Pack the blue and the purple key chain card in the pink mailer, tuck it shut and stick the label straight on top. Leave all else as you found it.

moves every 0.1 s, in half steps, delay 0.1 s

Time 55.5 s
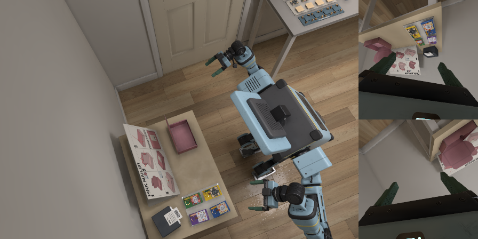C567 R526854479420544458529467410110e611895497 L568829287427568504483487402110e645843240

hold
R500498500 L500498500
R500490500e505488503 L500490500e498492501
R500480500e509476504 L501480502e499484502
R502470499e509466504 L502470501e499474502
R500464500e508460506 L502462499e501468504
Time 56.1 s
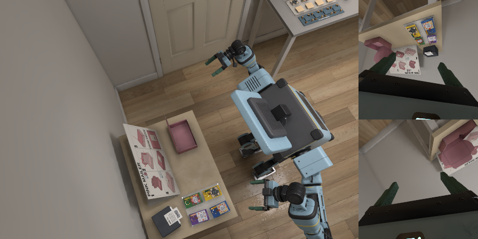C567 R527851479420544458529467410110e612891498 L568826288427568504482487402110e644839241

R500456500e506454509 L500454500e499460502
R501448502e503450512 L500448500e493456504
R501444502e500448515 L500444500e490454503
R500448500e499450513 L500448500499500502500e493456504
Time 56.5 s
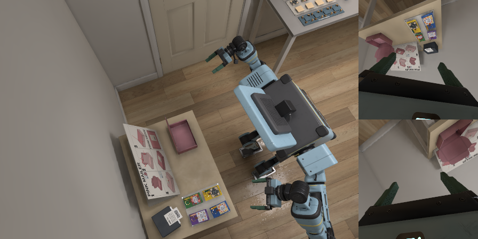C567 R527840479420544458529467410110e613880500 L568815288427568504482487402110e643830242

R499454498501500502500e500456506 L500452500e499458502
R500456500e501460504 L500456500500500500500e499460502
R500456500e499458504 L500456500e499458502
R500456500498500501500e498458507 L500456500e501456504
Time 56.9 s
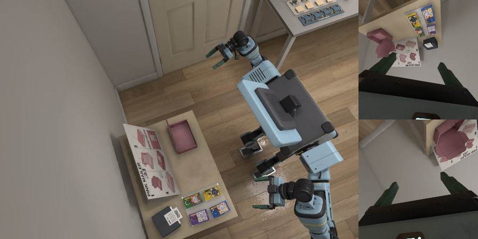C567 R527830479420543458529467410110e612870502 L568805288426568504482487402110e642821242

R500462500e499464504 L500462500e503462503
R500462500e499464502 L500464500e503464503
R500458500e497460503 L500458500e503462503
R500454500e497456505 L500452500e503456503
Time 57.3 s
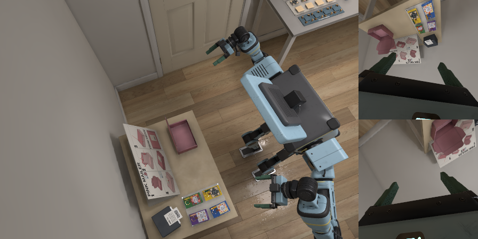C567 R527821479420542458529466410110e612862503 L568796288427568504482487402110e642812243

R500454500e497456505 L500454500e503456503
R500454500e499458504 L500454500499500502500e505456505
R500456500e499458502 L502454501e507456504
R500456500e501460502 L502456501e510454506
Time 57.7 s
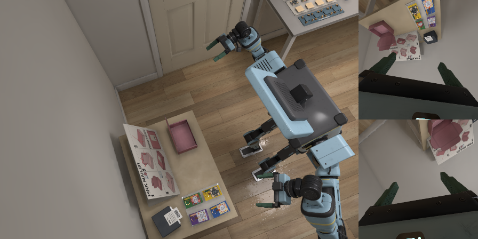C567 R527811479420542458529466410110e611852504 L568786288426567504483486402110e643803244

R500456500e501458502 L500454500e512452505
R501456502e501458502 L500454500e512450505
R502454501e499458502 L501454502e512450507
R500456500500500500500e501458502 L501456502e515452509
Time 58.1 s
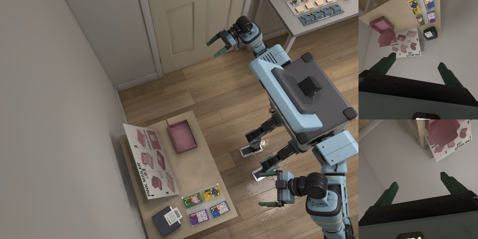C567 R527801479420542458529466410110e611843504 L569776288426567504483486402110e646792245

R500456500e501458502 L500458500e517454510
R500462500e502460501 L499464498e521456511
R500472500e504466499 L499472498e523460510
R498482501e504474499 L498484499501500498500e519470509
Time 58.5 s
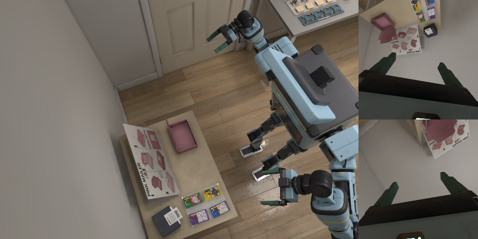C567 R527793479420542458529467410110e611835505 L569767288426567504482486402110e650783247

R498490501501500498500e501484502 L498494499e508486506
R498498499 L498502499e499498504
R499500498 L498502499499500498500e496502501
hold
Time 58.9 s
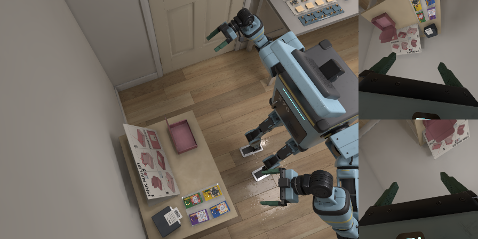C567 R526792479420544458529467410110e612833505 L568767287427568505482488402110e651782248

hold
hold
B501499500
B504495499
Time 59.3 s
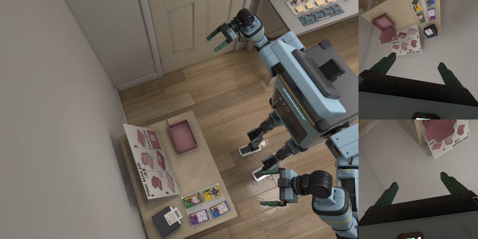C567 R526791479420544458529467410110e611833505 L568766287427569505482487402110e651781248

B509489497
B514482496
B519475495
B523470494
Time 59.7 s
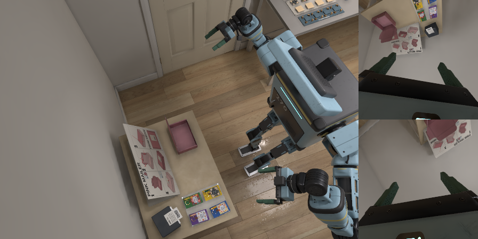C567 R521791483420543459528467410110e605833509 L561766291427568505481487403110e642781253

B526467493
B527466493
B527466493
B525468493
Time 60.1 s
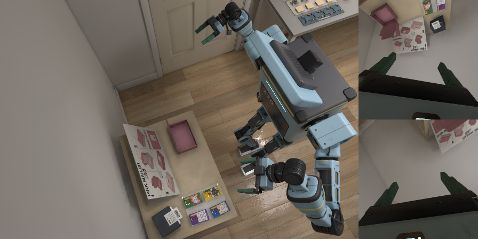C567 R507791494419543461526467409110e591833519 L543766302427569507479487403110e622781261

B522472493
B518477495
B513483496
B508490498
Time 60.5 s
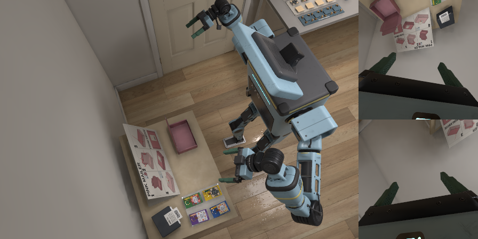C567 R496791504418544462525467409110e582833526 L528766311428569508478487403110e609781268

hold
hold
hold
hold
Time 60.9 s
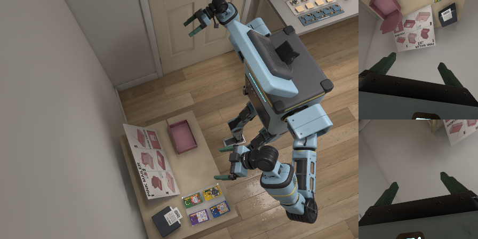C567 R495791505418543462525467409110e581833526 L527766311428568508477487403110e608781268

hold
hold
hold
hold
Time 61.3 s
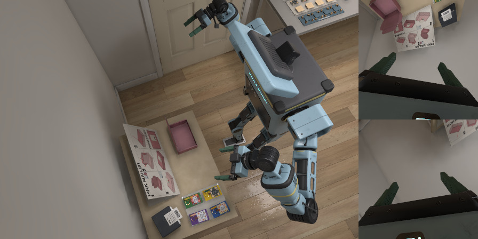C567 R494791505418543462525467409110e581833526 L526766312428568508477487403110e607781268

Re507496504
Re526482514
Re541470522
Re548462527
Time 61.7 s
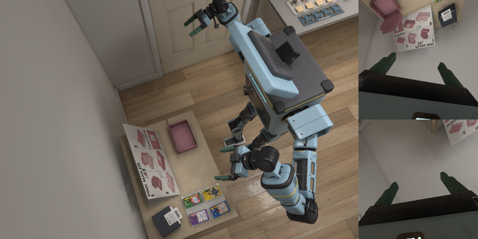C567 R494791505418543462525467409110e586829529 L526766312428568508477487403110e607781268

Re550458526
R500498500e548454525
Re543452522 L500498500
R500500500e538454519
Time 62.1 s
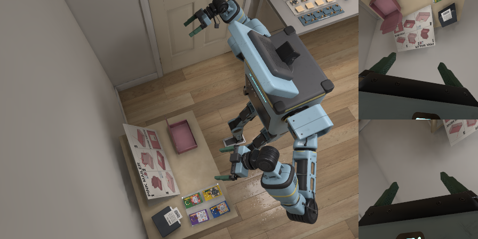C567 R495791505418544462525467409110e596819535 L526766312427568508477487403110e607781268

Re540450518
Re539448515
R499498498e531444517
Re531446515
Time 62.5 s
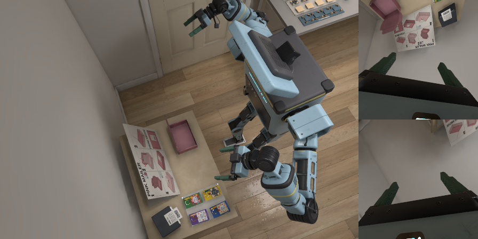C567 R495791505418544462524466409110e603808539 L526766311428569508477487403110e607781268

Re530444513
Re527448509
hold
hold
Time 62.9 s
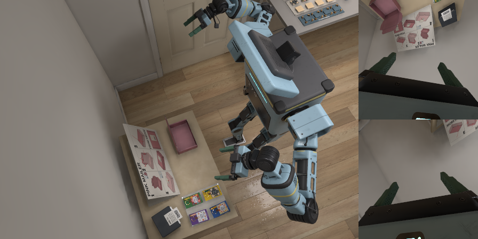C567 R495791505418544462524467409110e608799541 L526766311428568508477487403110e607781268

hold
R498500501
hold
R498500501499500502460 L500502500502502499467
R494496493487498507460e496528491 L502512499512506499500
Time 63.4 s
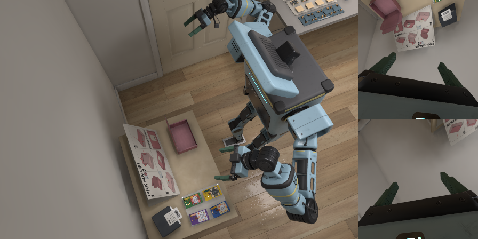C567 R494791505418543462525466409110e608799541 L526766312428568508477487403108e608781268

R486492487474496513460e488548485 L506526500526512495500
R478488479463494518460 L510536499538520494500
R473486476454494522460 L512542499546522494500
R472486480449498526460 L514542496550520493500
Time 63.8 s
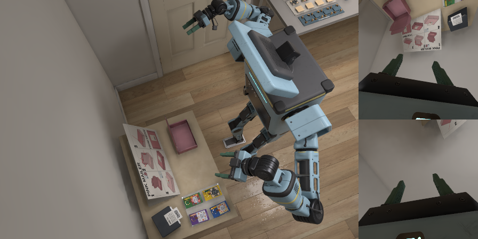C567 R491789501416525452532451419059e605811536 L528772312432566531466509406077e620786268

R472488487447502526500 L514542496554516492500
R471488491446502524500 L512540497556514492500e548538510
R470488496448504522500 L512540497554510492500
R467494500447508518500 L510540497553508490500
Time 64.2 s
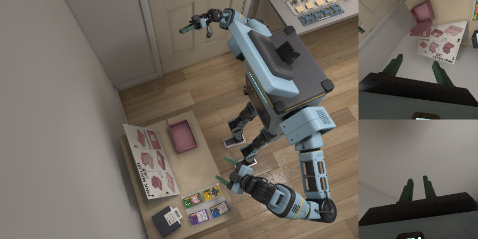C567 R485786499414490449542430443026e600829526 L531780311440550562457545422077e630793270

R465502507446512516500 L511538495555506488500
R463506510447514512500 L511536493555502488500
R461512510446516508500 L511536493554498486500
R459520509445516504500 L509534494554498486500
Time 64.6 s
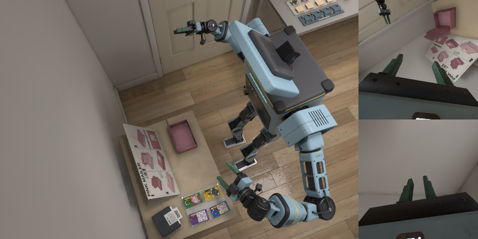C567 R477786500413464467546416470026e594841513 L533788310445525580460576448077e635806275

R454526508446516500500 L508532492554496486500
R452534504448516493500e482464558 L506532490552492484500e517558535
R452542500451514486500e474452575 L506532490547490483500e522552536
R451554494451514480500e457464557 L506530490547490481500
